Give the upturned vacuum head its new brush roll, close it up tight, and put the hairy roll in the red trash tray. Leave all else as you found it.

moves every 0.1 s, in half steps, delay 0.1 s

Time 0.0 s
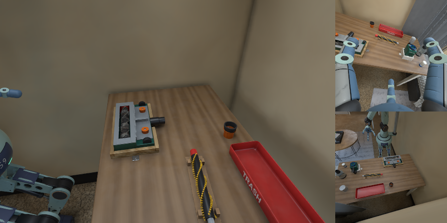C535 R415556322593535509503517402142t500418647i571541647m429541647e340474377

hold
B504498500
B513494500
B525488500
B537482500
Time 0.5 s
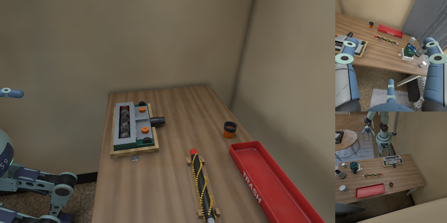C535 R418556321594534509503517402142t500418647i571541647m429541647e342474376

B546477500
B552474500
B554473500
B552474500
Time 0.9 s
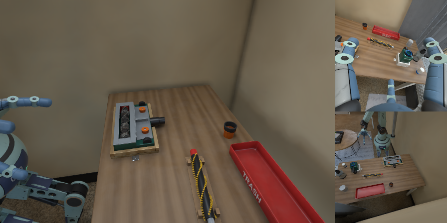C535 R440556311593535509503517402142t500418647i571541647m429541647e362474367

B549476500
B541480500
B532485500
B520490500
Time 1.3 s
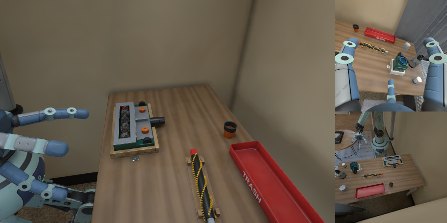C535 R462556302593535509503517402142t500418647i571541647m429541647e384474357

B508496500
hold
hold
hold
